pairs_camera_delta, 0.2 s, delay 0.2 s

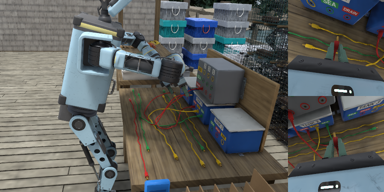R 250 -12 1406, 46 81 37, 9 37 -93, 14. L 203 -31 1782, 45 77 45, 24 38 -89, 14. Base. Camera 738, 3 -92 -38

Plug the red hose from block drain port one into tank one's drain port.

R: position x=+78 y=+6 z=+26 rotation rx=+0.6 ry=-3.0 rz=-1.5 grip=-14 | L: position x=+55 y=+32 z=+10 rotation rx=-0.1 ry=+4.6 rz=+1.9 grip=-14 | base forward=+0 left=+0 turn_left=+0.0
